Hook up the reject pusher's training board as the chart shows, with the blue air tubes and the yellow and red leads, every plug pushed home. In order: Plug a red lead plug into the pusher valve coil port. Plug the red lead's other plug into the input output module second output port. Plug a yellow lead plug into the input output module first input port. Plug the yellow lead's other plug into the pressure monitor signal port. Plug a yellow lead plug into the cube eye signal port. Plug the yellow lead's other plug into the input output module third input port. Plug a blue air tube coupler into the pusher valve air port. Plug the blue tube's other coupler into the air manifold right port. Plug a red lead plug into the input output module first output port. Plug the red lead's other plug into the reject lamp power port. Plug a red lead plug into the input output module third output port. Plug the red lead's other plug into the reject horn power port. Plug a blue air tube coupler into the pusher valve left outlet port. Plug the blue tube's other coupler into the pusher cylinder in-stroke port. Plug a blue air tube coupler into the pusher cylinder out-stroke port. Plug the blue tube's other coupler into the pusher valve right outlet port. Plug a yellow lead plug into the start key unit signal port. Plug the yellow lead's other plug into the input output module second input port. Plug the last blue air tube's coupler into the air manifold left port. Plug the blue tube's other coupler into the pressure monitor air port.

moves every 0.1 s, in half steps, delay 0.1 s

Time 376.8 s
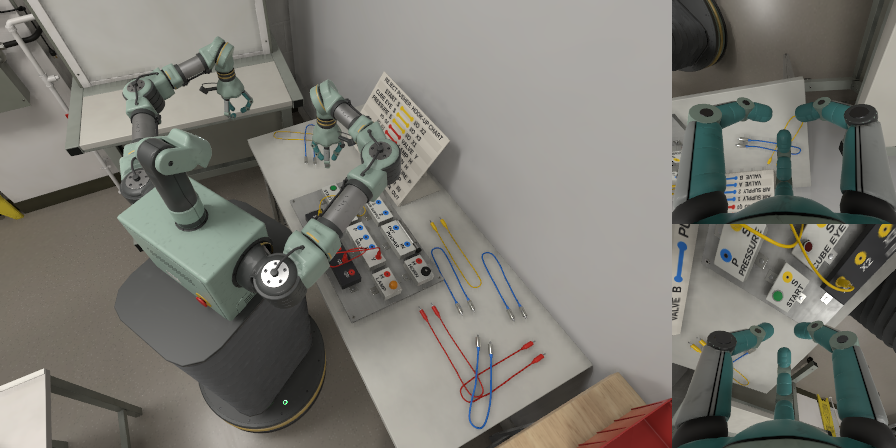C555 R493717466500600499412500453029t500478647i519511647m481511647e528658404 L409721532500600500427500568029t500522633i520489632m481489633e357670485

R463502498 L494520503500478500500
R481500497 L498512498
L500504498502496500500
hold
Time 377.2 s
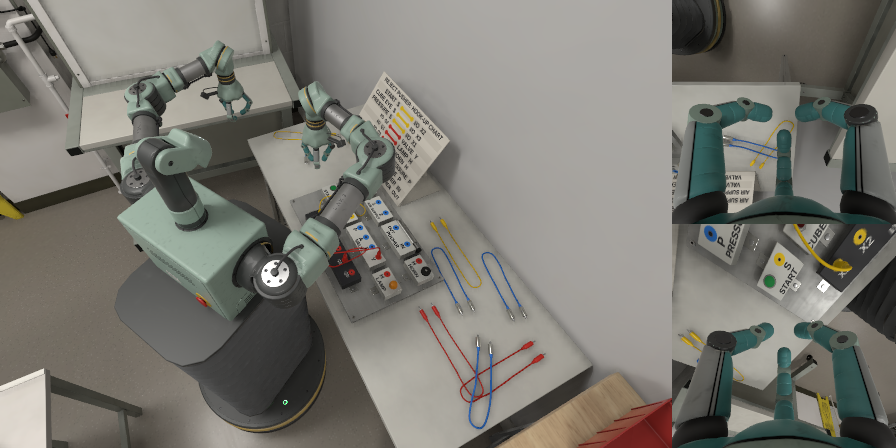C555 R486717467500600500412500453029t500478647i519511647m481511647e525659407 L408725534500600500418500558029t500522633i520489632m481489633e357673485

hold
hold
hold
B500500496
B500500489
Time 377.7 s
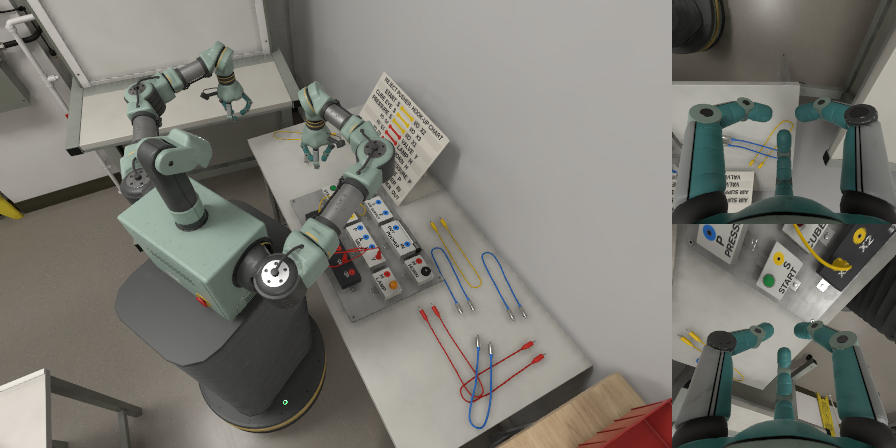C555 R486717466500600500412500453029t500478647i519511647m481511647e525659407 L408725534500600500418500557029t500522633i520489632m481489633e356673485

L501496496 B500500480
B500500471
B500500463
B500499455
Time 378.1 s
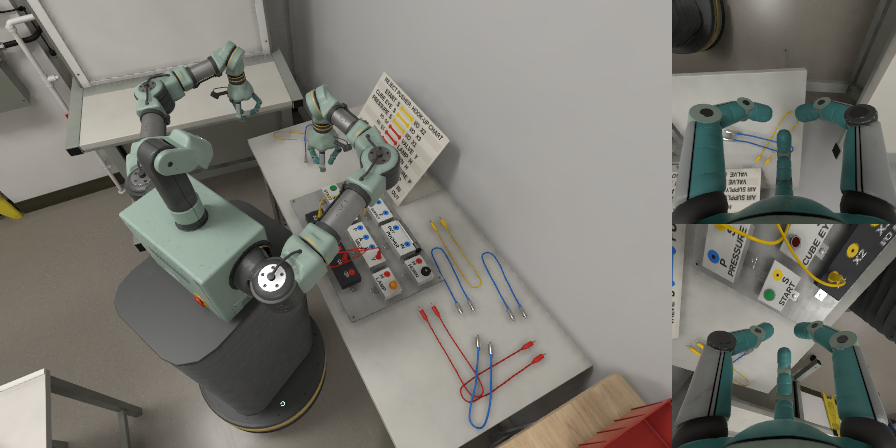C555 R493717462500600500409500459029t500478647i519511647m481511647e527659401 L420725534500600500422500563029t500522633i520489632m481489633e363673488

B500499448
B499499440
B499500434
B499500429
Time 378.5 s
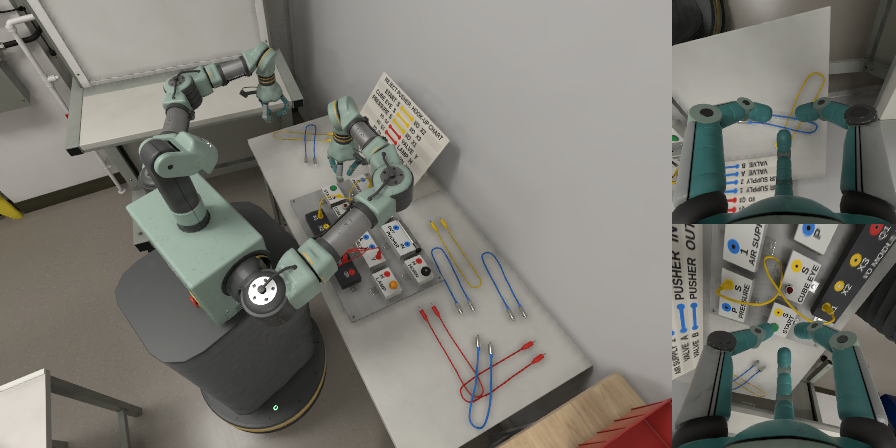C555 R509717449500600500403500474029t500478647i519511647m481511647e532659385 L447725532500600500433500574029t500522633i520489632m481489633e383673495

B500499425
B500499420
B500499417
B499499415
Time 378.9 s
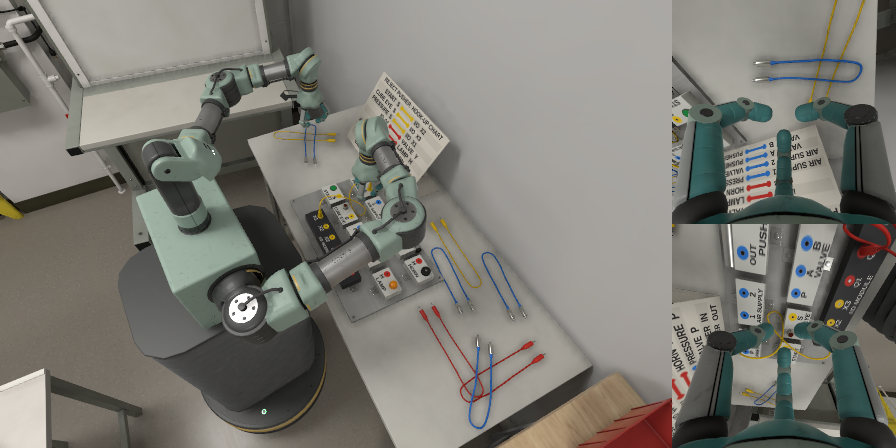C555 R527717427500600500400500496029t500478647i519511647m481511647e536659360 L485725521500600500451500587029t500522633i520489632m481489633e413673500

B499499414
B499500413
B500500413
B500499414
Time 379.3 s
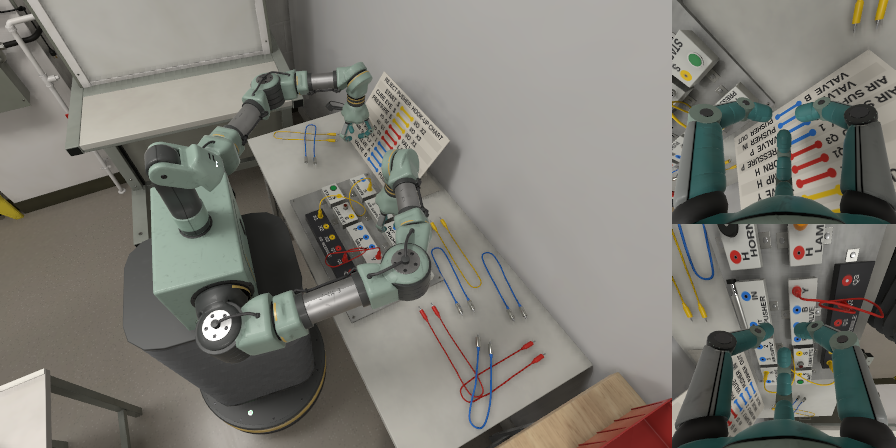C555 R540717398500600500402500520029t500478647i519511647m481511647e533659331 L523725500500600500474500596029t500522633i520489632m481489633e448673497

B500499416
B499499419
B499499423
B500499428
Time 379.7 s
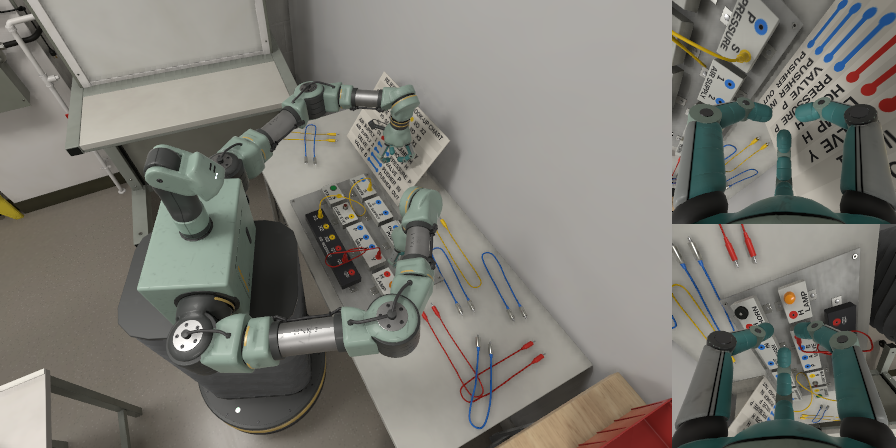C555 R547718369500600500410500543029t500478647i519511647m481511647e523659305 L554725471500600500497500600029t500522633i520489632m481489633e481673486

B500500433
B500500439
B499500446
B500499454
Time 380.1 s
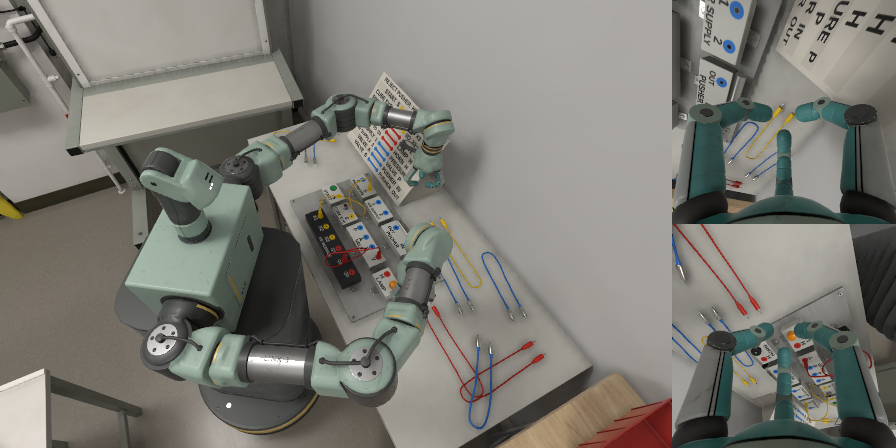C555 R547717345500600500419500559029t500478647i519511647m481511647e511659286 L573725444500600500516500599029t500522633i520489632m481489633e505673471

B500499461
B500500469
B499500477
B500500486
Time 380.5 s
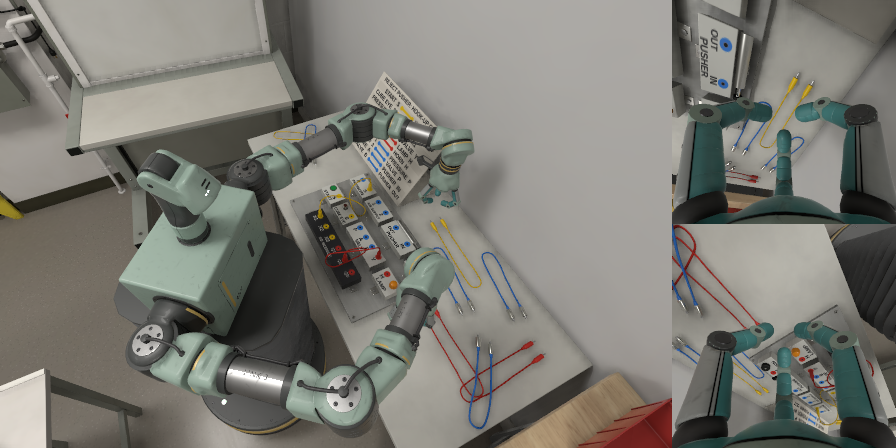C555 R545717331500600500426500567029t500478647i519511647m481511647e502659275 L581725427500600500526500596029t500522633i520489632m481489633e518673461

hold
hold
hold
hold
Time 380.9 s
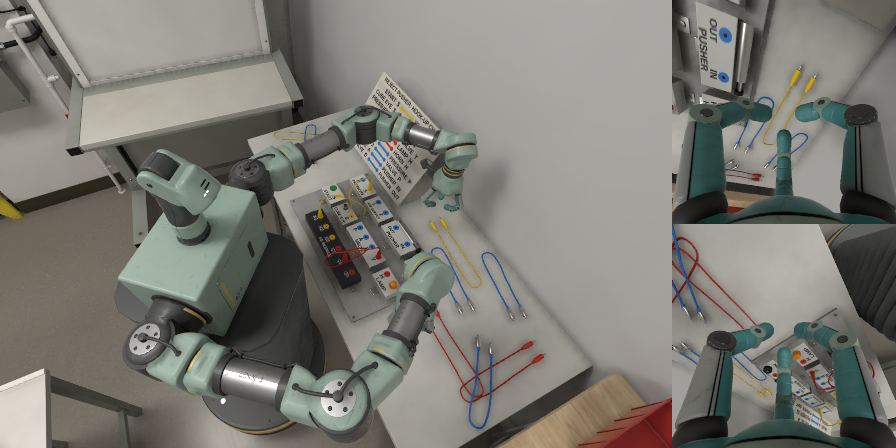C555 R544717329500600500427500569029t500478647i519511647m481511647e500659273 L583725425500600500528500596029t500522633i520489632m481489633e520673458

hold
L506502509
L514506522500498500500
L524514534
L527514538500496500500
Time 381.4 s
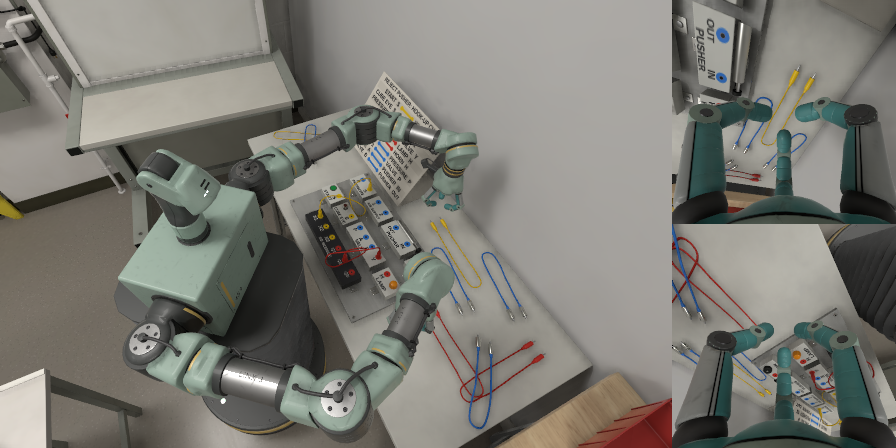C555 R544717329500600500427500569029t500478647i519511647m481511647e500659273 L584725426500600500528500596029t500522633i520489632m481489633e520673458

L521510531
L513504518
hold
hold
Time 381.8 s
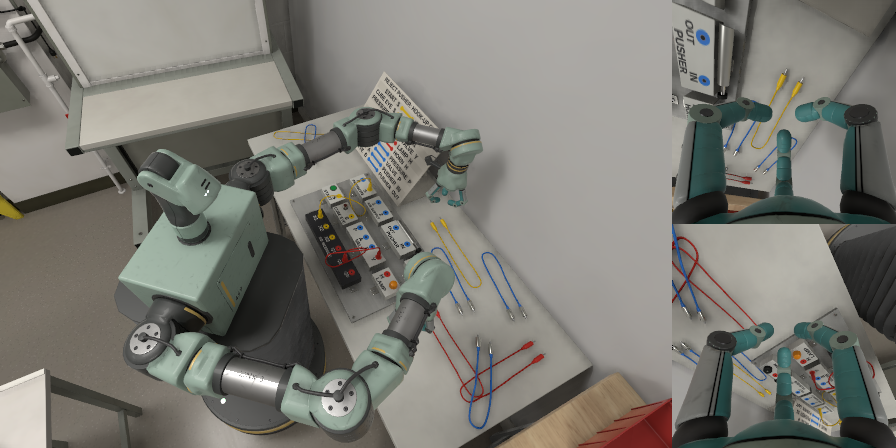C555 R544717329500600500427500569029t500478647i519511647m481511647e500659274 L588728432500600500526500597029t500522633i520489632m481489633e521674456

hold
hold
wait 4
L495508497500498500500
L495524497500496500500
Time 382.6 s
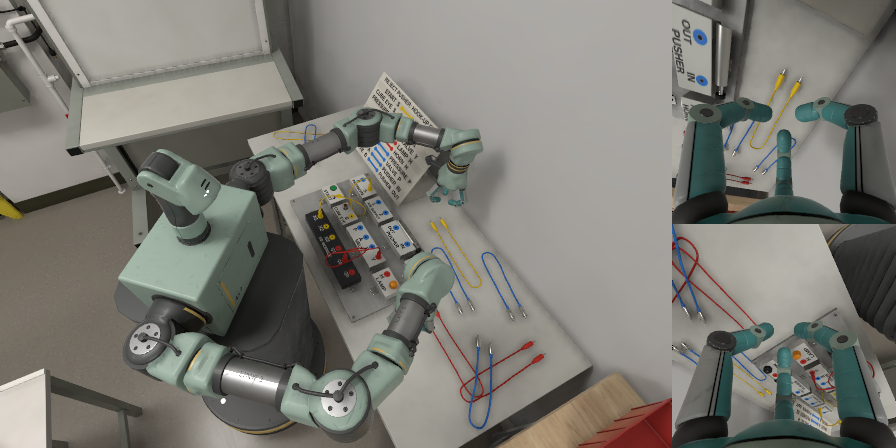C555 R544717329500600500427500569029t500478647i519511647m481511647e500659273 L588728432500600500526500597029t500522633i520489632m481489633e521674456

L495554497500494500500
L497582496500492500500
L497604496500490500500
L497614496500490500500
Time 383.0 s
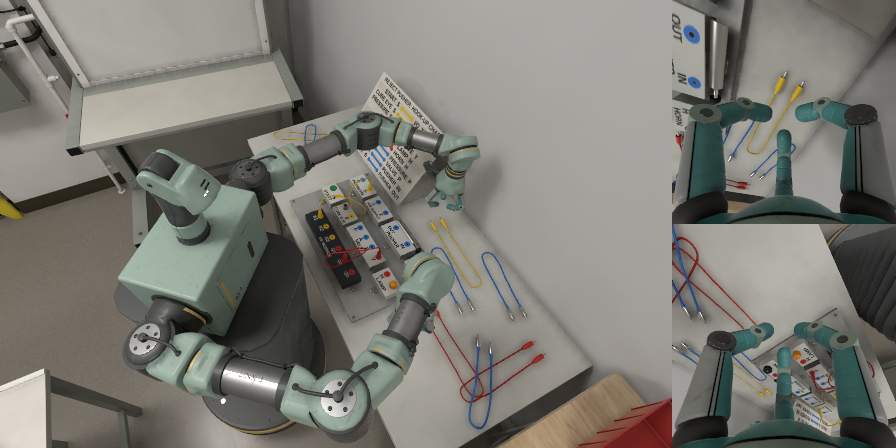C555 R544717329500600500427500569029t500478647i519511647m481511647e500659273 L588735432500600500523500597029t500522633i520489632m481489633e521678456

L495610497
L495600497
L495582497
L495566497
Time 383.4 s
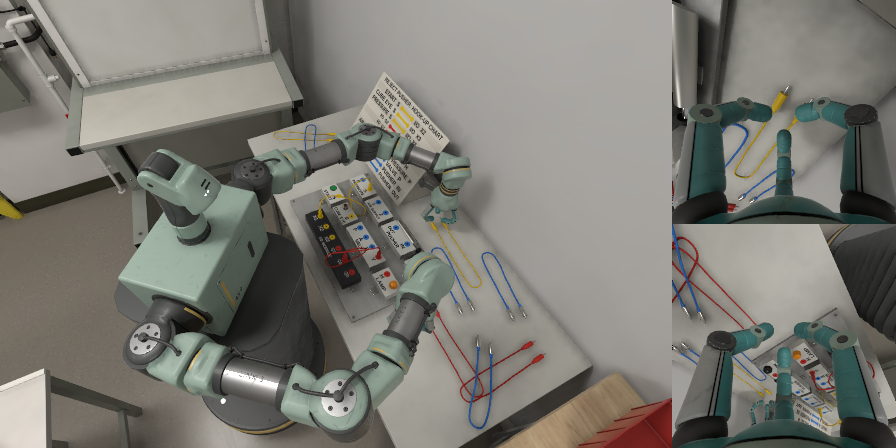C555 R544717329500600500427500569029t500478647i519511647m481511647e500659273 L588754431499600500519500598029t500522633i520489632m481489633e521688455

L496546499
L496532499
hold
L498506498
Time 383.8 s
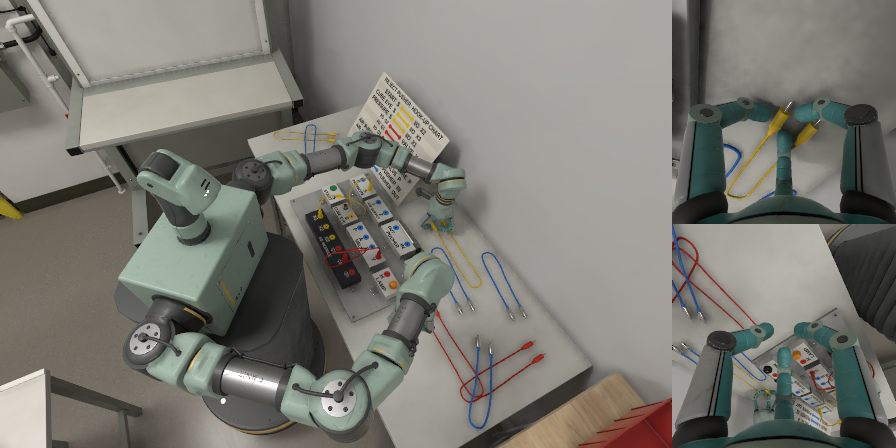C555 R544717329500600500427500569029t500478647i519511647m481511647e500659273 L588764431500600500519500598029t500522633i520489632m481489633e521693453

hold
Lt500496500i497502500m504502500
Lt500495500i496502500
Lt500495500m504502500
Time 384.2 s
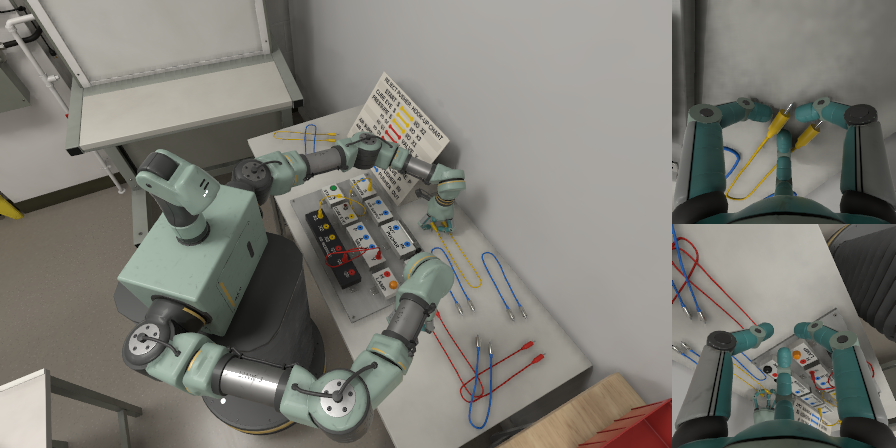C555 R544717329500600500427500569029t500478647i519511647m481511647e500659274 L588765431500600500519500598027t500521632i519489632m482489632e521694453

Li496502501m504502501
Lt500497501m504502501
Li501500501m500500501
Lt500499499i497502498m503501498
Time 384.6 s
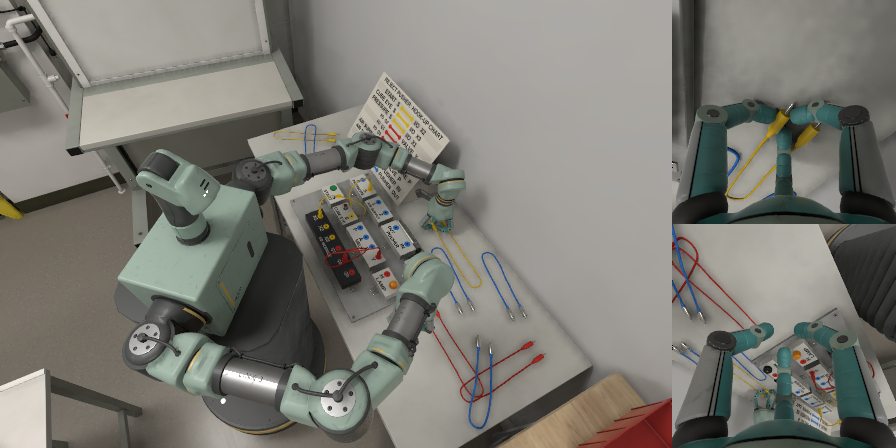C555 R544717329500600500427500569029t500478647i519511647m481511647e500659274 L588765431500600500519500598017t500516633i515491633m486492633e522694453

Lt500497497i493504495m507504495
Lt500495495i489506492m510506492
Lm508504494
Lt500494497i490507494m507502497
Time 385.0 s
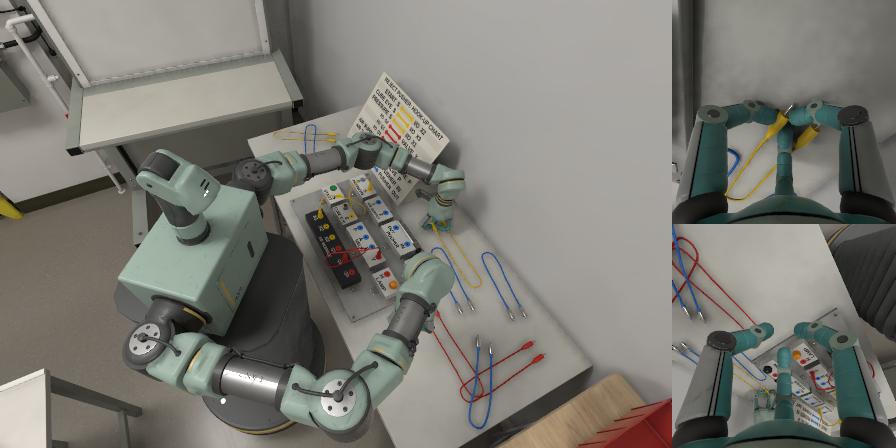C555 R544717329500600500427500569029t500478647i519511647m481511647e500659274 L588765431500600500519500598013t500515631i514491631m489495630e522694453

Lm506500499
Li491507495m506499499
Lm506499498
hold
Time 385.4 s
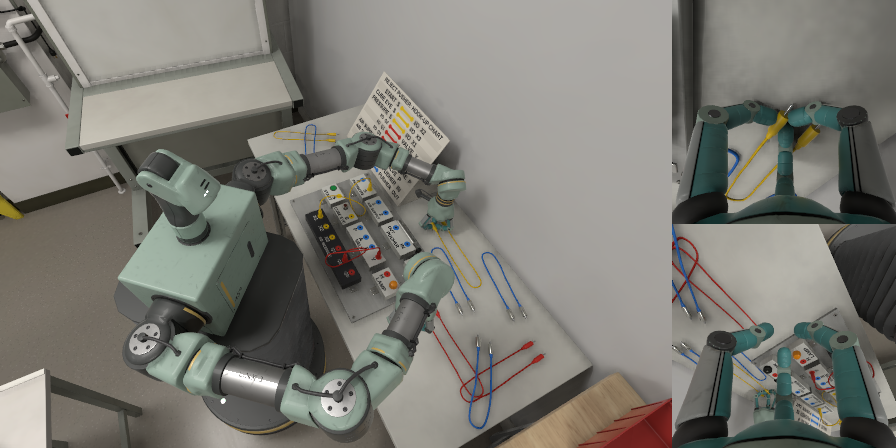C555 R544717329500600500427500569029t500478647i519511647m481511647e500659274 L588765431500600500519500598011t500514631i514491631m490496630e522694453

L496496499
L496490499
L496482499i490508493
L496474499
R498496498502498498500 L497460496
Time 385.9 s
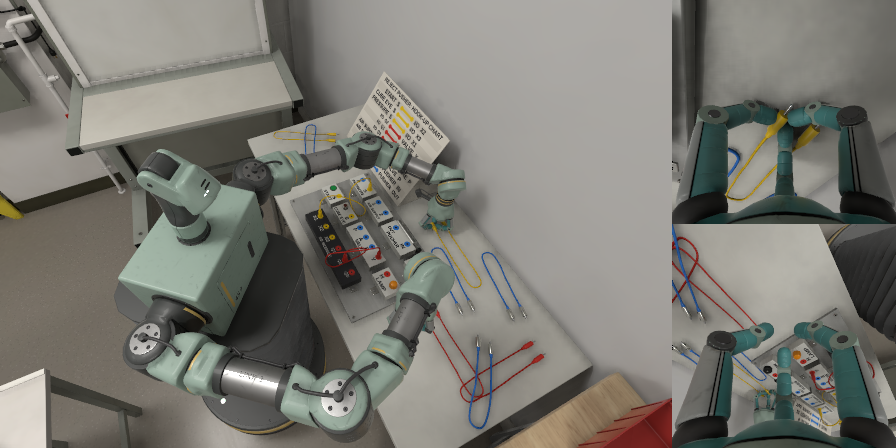C555 R544717329500600500427500569029t500478647i519511647m481511647e500659274 L588764431500600500519500598011t500513631i514491632m490496630e521693453

R500496498504494497500 L499444492i490509492m506498497
R506496499512482490500 L502434477500502500500
R518494499527464479500 L507432458498506500500
R528492499537448467500 L512436437496512499500
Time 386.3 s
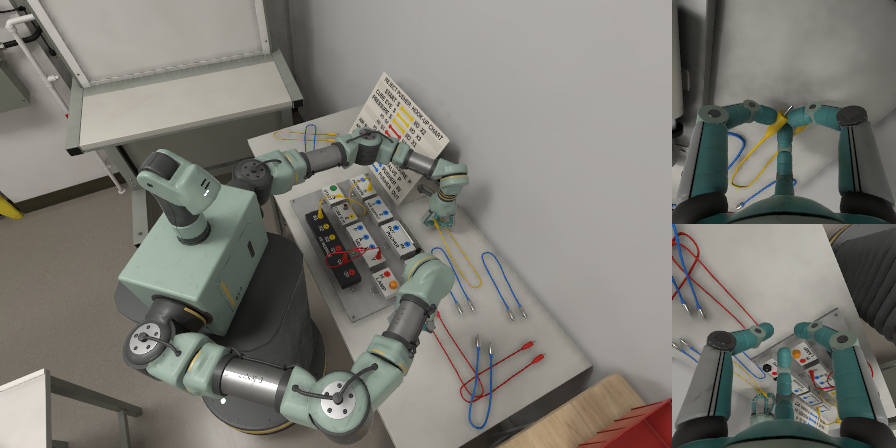C555 R545717329502600502425500566029t500478647i519511647m481511647e500660272 L588757430500600500519500598011t500513631i515492632m491496630e522690454

R536490498543438456500 L516440424494520499500
R540492499542434448500 L516446416494526499500
R543492503541436442500 L516452416491530497500
R543494505536438437500 L516454416489534496500i490509492m506498498
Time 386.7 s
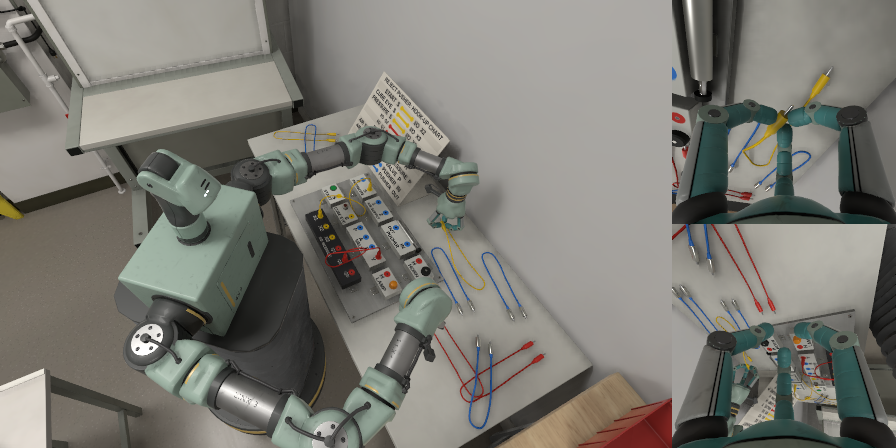C555 R551716330518595527408506539029t500478647i519511647m481511647e496669260 L591747419500600497528503596011t500513631i515492632m491495630e525685449

R546494506535442433500 L516458416487536496500
R546496510531444430500 L518456416487536496500
R549498512530450426500 L518458414487538494500
R553500513525454423500 L517460412486540492500
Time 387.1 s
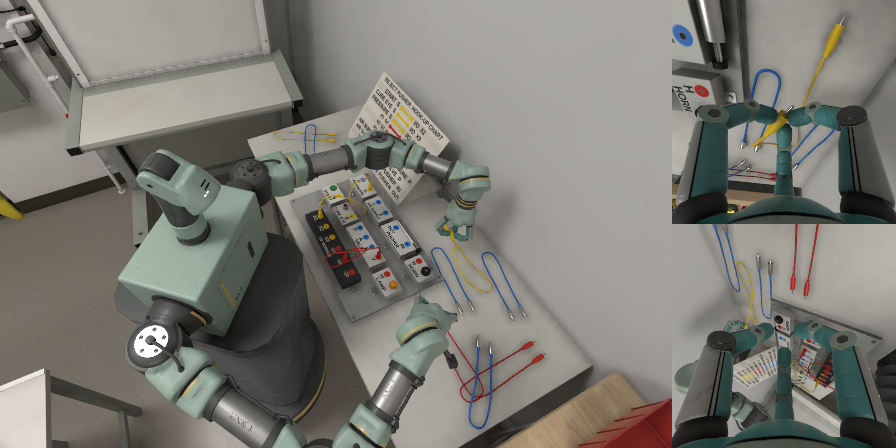C555 R560715332535576554407536510029t500478647i519511647m481511647e490683251 L594741405501600490547508588011t500513631i515492632m491495630e529682441

R556504517525460419500 L517460412486542492500
R559506522520466417500 L517462410488542492500m505498498
R560508528520472417500 L517462412488542490500
R565512534517478422500 L515464412488542488500
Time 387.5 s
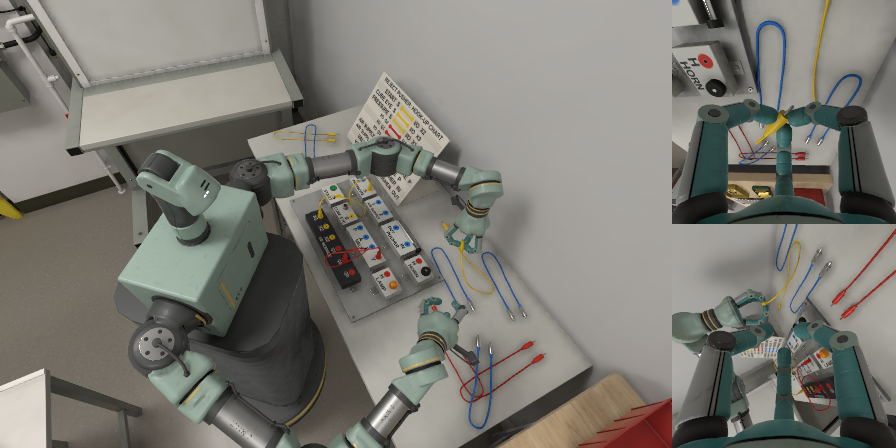C555 R570715336547548574431572496029t500478647i519511647m481511647e487700251 L598734390501598483566512574011t500513631i515492632m491495630e533679432

R570516543516484426500 L516464414486540488500
R574524552512490437500 L515466420488538488500
R574530563509496456500 L513470431488534490500m504497499
R566532566504498473500 L509478446492526491500
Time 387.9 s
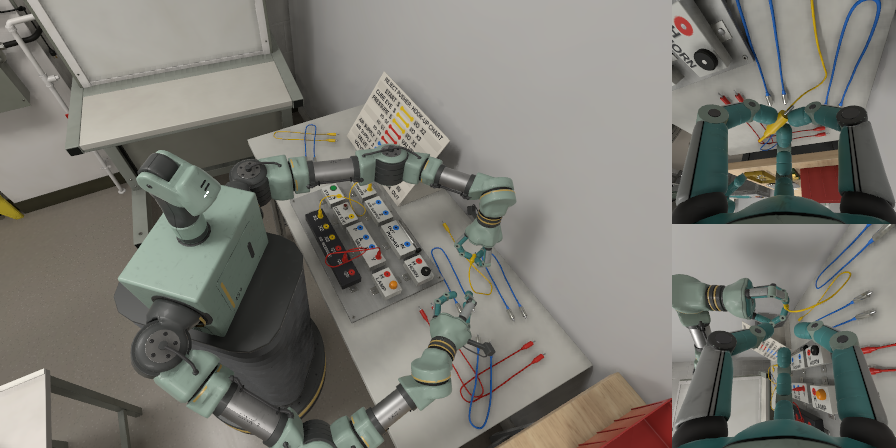C555 R582717343552520583467594498029t500478647i519511647m481511647e488716264 L601729376502597475583512555011t500513631i515492632m491495630e536677421

R551528562502500487500 L504484465495516493500
R533522549 L499490480497508496500
R517514530 L497492492498504498500
R507504515
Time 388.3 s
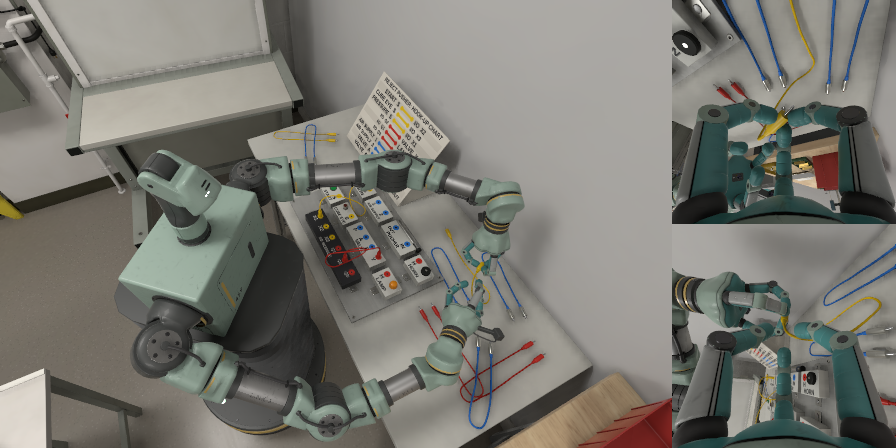C555 R592722353553512584478598500029t500478647i519511647m481511647e493719281 L603726368503596471589510544011t500513631i515492632m491495631e536676415

R501500504 Li489509491
hold
hold
hold
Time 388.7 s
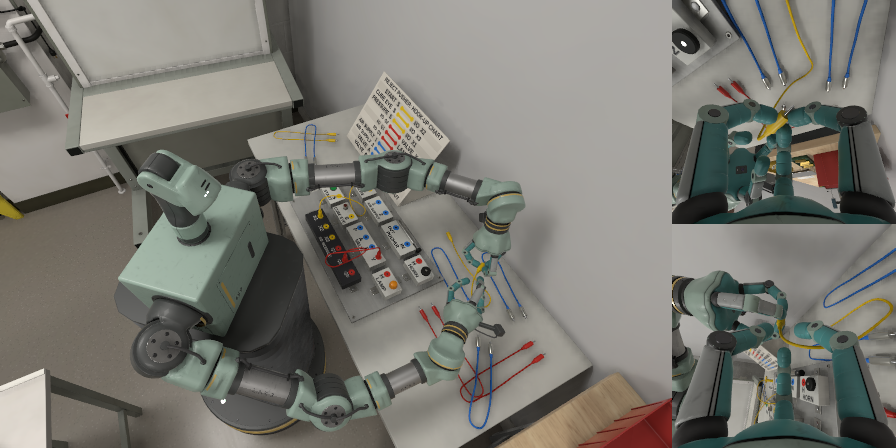C555 R593724355554512584478598500029t500478647i519511647m481511647e494718284 L603726368503596471589511543011t500513631i515492632m491495631e537675414

hold
hold
R494494499 L492498499
R493494497
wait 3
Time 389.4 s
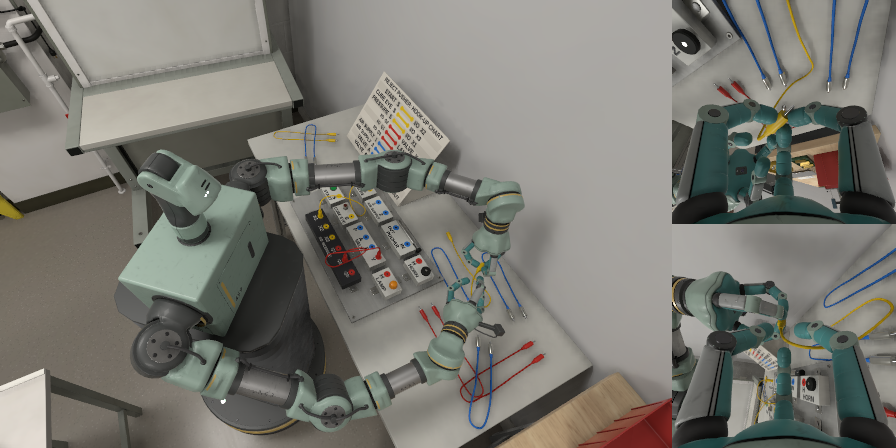C555 R593723355554512584478598500029t500478647i519511647m481511647e494718284 L603726368503596471589511543011t500513631i515492632m491495631e536676415

R497496507498506498500
R498496514496512499500 Li489510491m503497500
R503498528494520499500
R506496537494524499500
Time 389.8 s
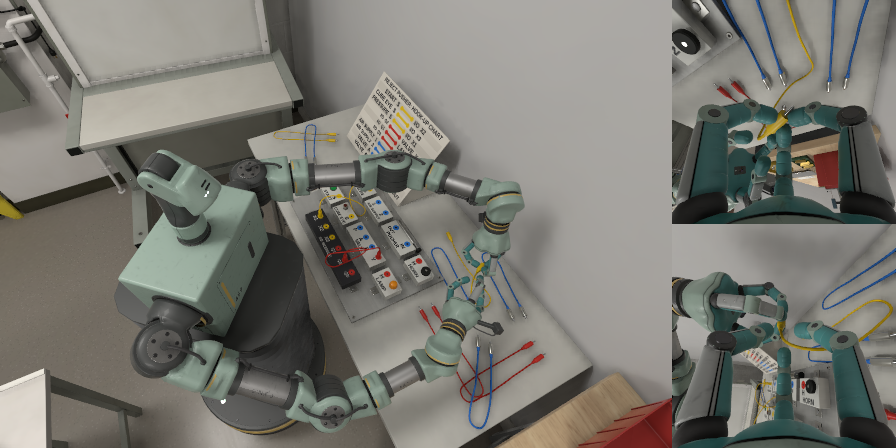C555 R594723356557513581478598499029t500478647i519511647m481511647e494719284 L603726368503596471589511543011t500513631i515492632m491494631e537676415

R513496540495520497500
R517496540
R515500530498506498500
R512500522
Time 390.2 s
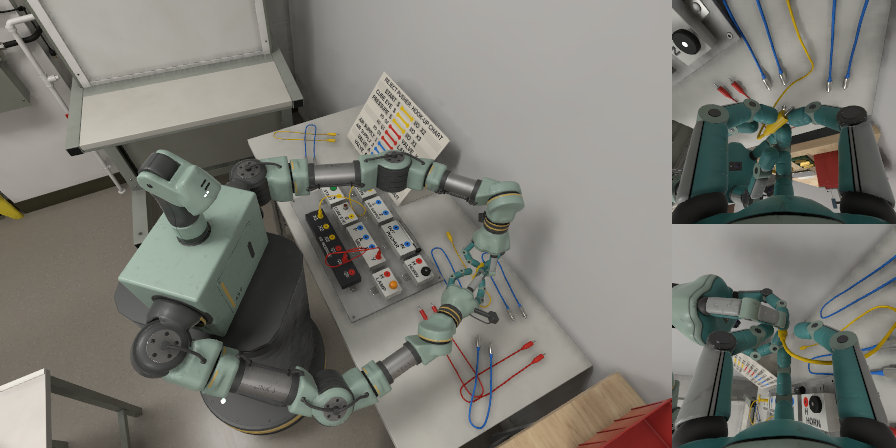C555 R597724363565515575479598499029t500478647i519511647m481511647e494718287 L603726368503596471589511543012t500513631i515493632m491494631e537676415

hold
L494496499t500498499i491507494m501497500
hold
Rt500505500i496498500m504498500 Li490507493
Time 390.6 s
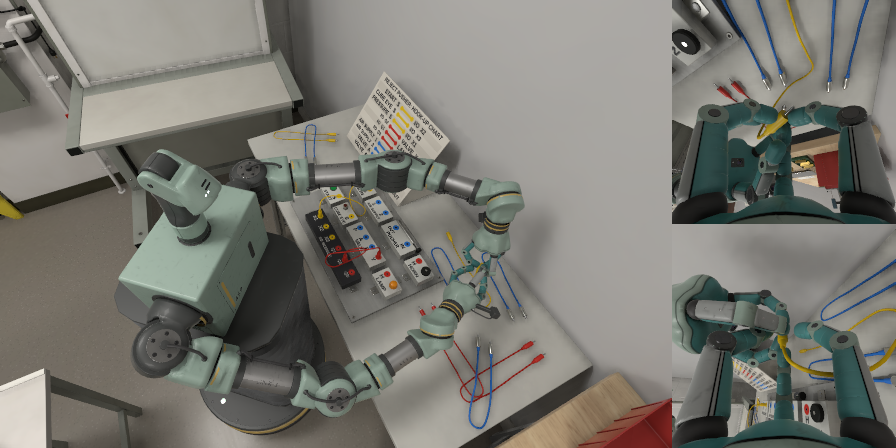C555 R599724365565515574479598498029t500478647i519511647m481511647e496717291 L603726368503596471589511543012t500514631i515493632m490494631e537676415

Rt500511500i490495500m510494500 Li490508492
Rt500508497i491495496m509494496
Rt500504499i498499500m502498500
Rt500505498i497498499m504497498
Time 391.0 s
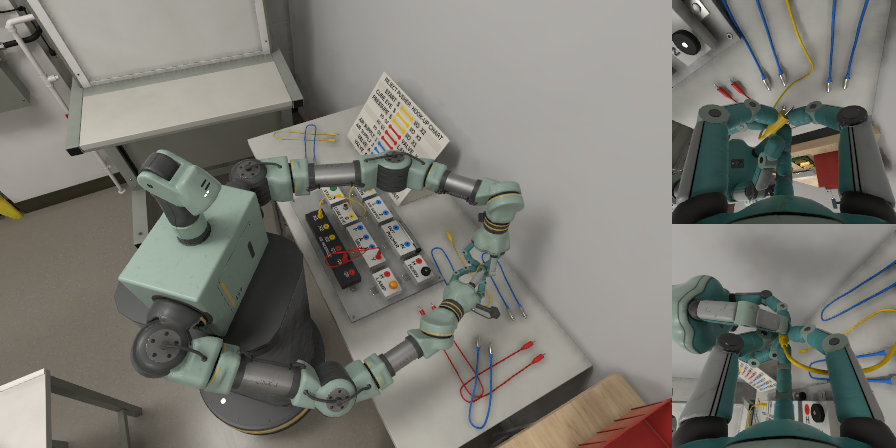C555 R598724365565515574479598498013t500485646i512507645m487508646e496717291 L603726368503596471589511543012t500514631i515493631m489494632e536676415

Rt500515494i485491492m517490491
Rt500524486i473485480m528484479
Rt500524485i473484478m529483477 Lt500496498i490508492m504498499
R496496499t500517490i480488485m521488485 Lt500495497i489508491m506498497
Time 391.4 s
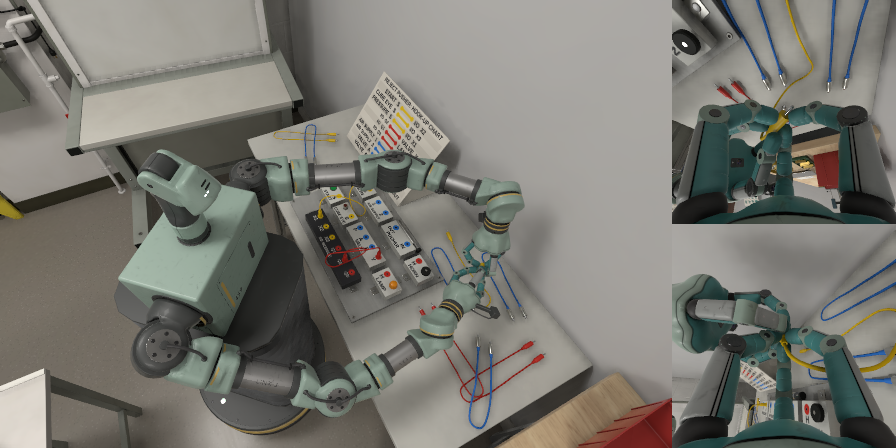C555 R598724365565515574479598498005t500489645i509506645m491506645e496717291 L603726368503596471589511544012t500514631i514493631m489494632e536676415

Rt500514492i483489488m517490488 Li488509491m507499497
Rt500510495i488492492m512493492
Rt500506497i493495496m507496496 Li489508491
Rt500502499i498497498m503498498 Li490508492
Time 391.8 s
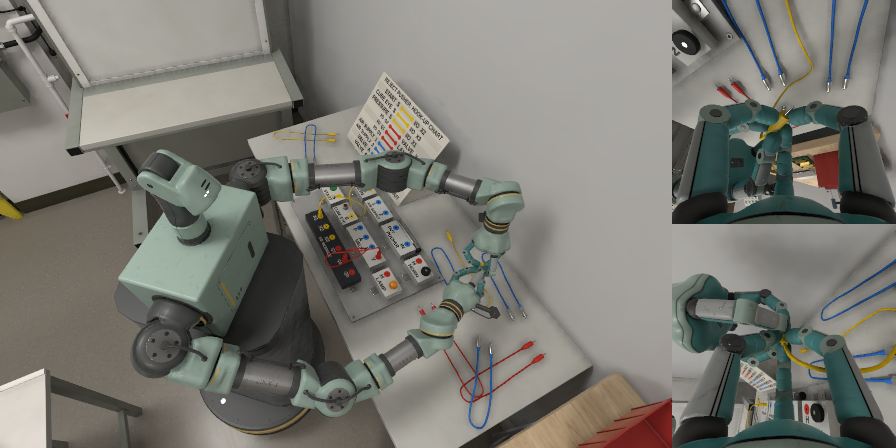C555 R598724365565515574479598498006t500489645i509506645m490506645e496717291 L603726368503596471589511544012t500514631i514493631m489495632e536676415

hold
hold
Lt500497498i494504496m503499498
Lt500501500i499500500m501500500
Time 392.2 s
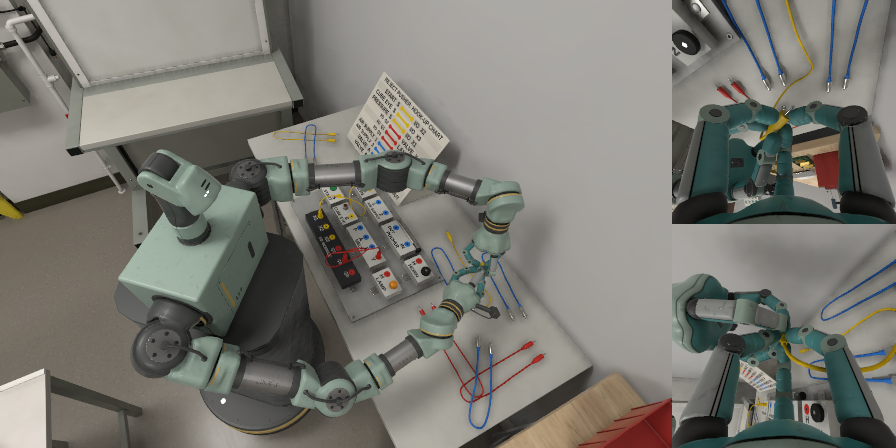C555 R598724365565515574479598498008t500488646i510505645m490506645e496717291 L603726368503596471589511544012t500514631i514493631m489495632e536676415

Lt500502500i501499500m499499500
Rt500504498 Lt500503500i502499500m498498500
Lt500503500i503499500m497497500
Lt500506500i505497500m493494500
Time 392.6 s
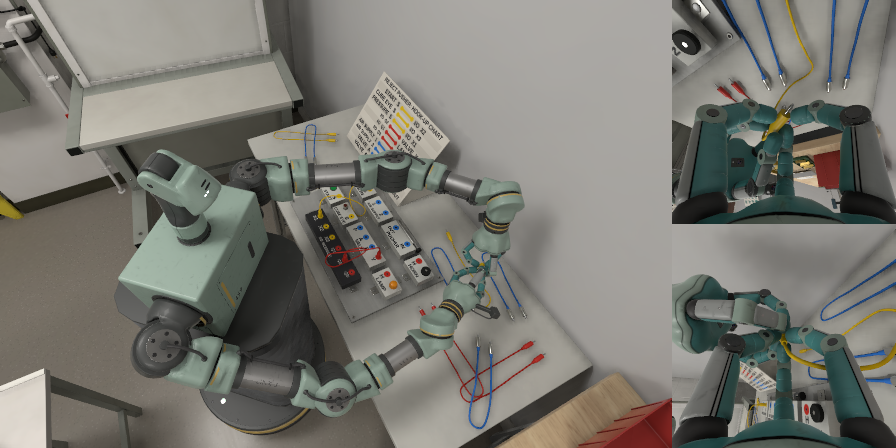C555 R599724365565515574479598498008t500488646i510505645m490506645e496717291 L603726368503596471589511544017t500517632i516492632m487495632e536676415

Lt500504500i503497500m492493500
Lt500503501i501498501m492492501
Lm494493501
Rt500503499i496497498m504498499
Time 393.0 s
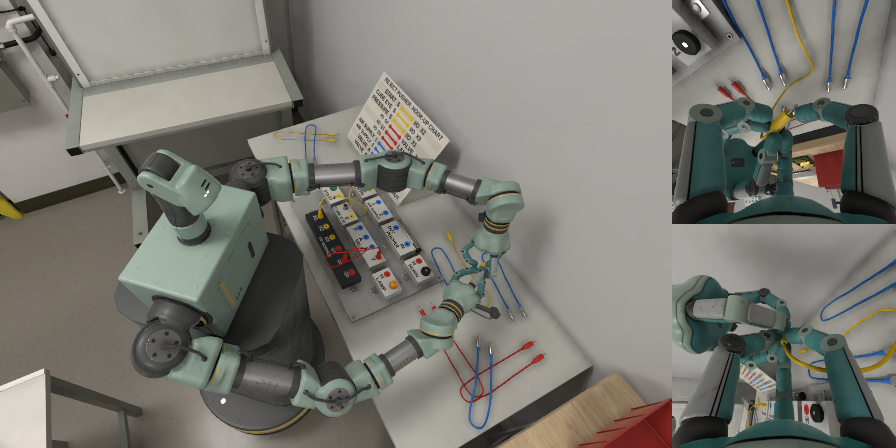C555 R599724365565515574479598498005t500489645i509505644m491506645e496717291 L603726368503596471589511544029t500522632i519489632m479490632e536676415

R491494495t500504498i495496497m505497497 L496498503m498496501
R486492488t500505498i494496497m506496497 L504500510
R478482477t500506497i493495496m507496496 L512502520m501498502
R468468467t500507497i492495496m508495496 L519504527m502500501
